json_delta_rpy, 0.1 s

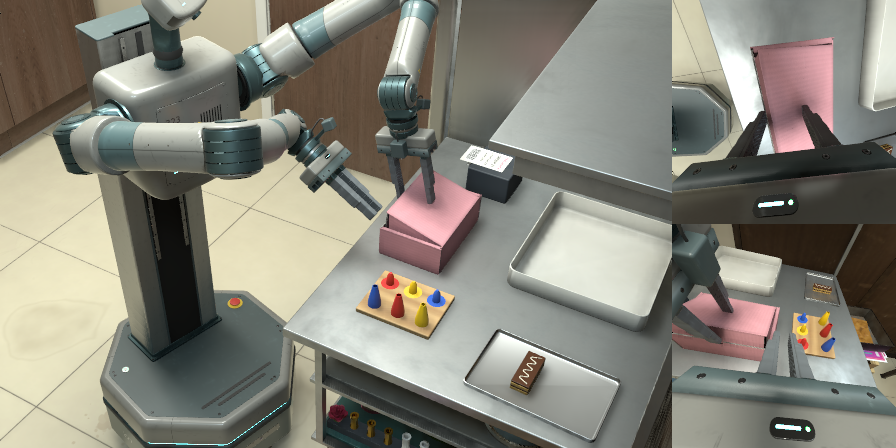R 515 182 977, 80 25 -54, 31 -95 2, 16. L 515 326 944, 23 7 -97, 93 27 24, 66. Base. Camera 1463 -842 2040, -56 54 -62, 69 72 0

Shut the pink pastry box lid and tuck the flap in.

{"left": {"position": {"x": -0.3, "y": -0.3, "z": -2.9}, "rotation": {"roll": -1.2, "pitch": 3.2, "yaw": 0.4}, "grip": 0.51}}
